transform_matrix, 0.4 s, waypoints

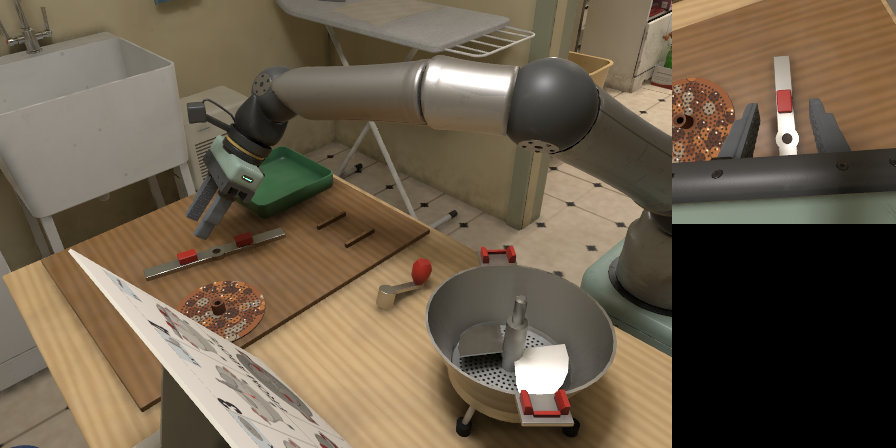R 608 -464 940, 65 -17 -74, -26 -97 0, 46. Camera 861 205 1390, -50 -65 -57, -77 64 -7
matrix: 0.718 -0.259 0.646 0.608 -0.192 -0.966 -0.175 -0.464 0.669 0.002 -0.743 0.940; gripper: 0.046

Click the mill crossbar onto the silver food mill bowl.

matrix: 0.719 -0.259 0.645 0.632 -0.192 -0.966 -0.174 -0.469 0.668 0.001 -0.745 0.893; gripper: 0.033
